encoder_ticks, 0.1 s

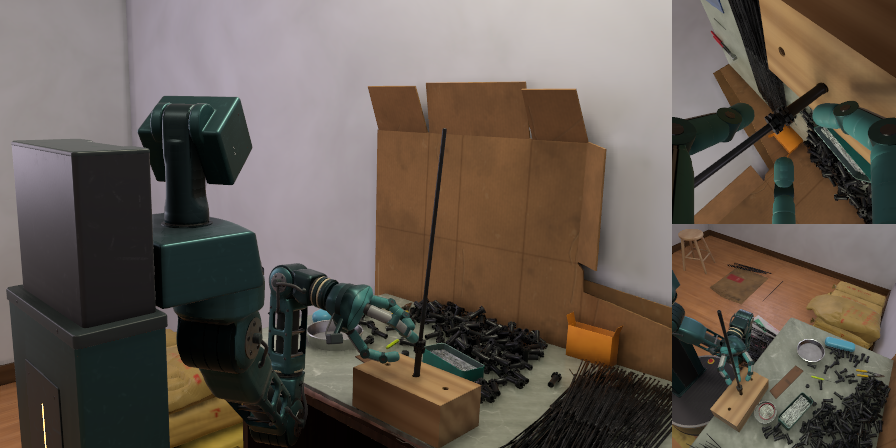R joints -31 36 136 -109 -98 -126, 447 -44 873, 60 -61 -52, 41 79 -46, 56, tips 0 -37 153, 31 18 152, -31 18 153. Torso joints 326. Camera -410 -768 1303, 67 71 -19, 73 -68 2
1698,2459,3596,811,928,617,56,0,-37,153,31,18,152,-31,18,153,326

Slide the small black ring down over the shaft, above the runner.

1635,2490,3607,743,937,575,60,0,-38,153,34,19,152,-33,19,153,326
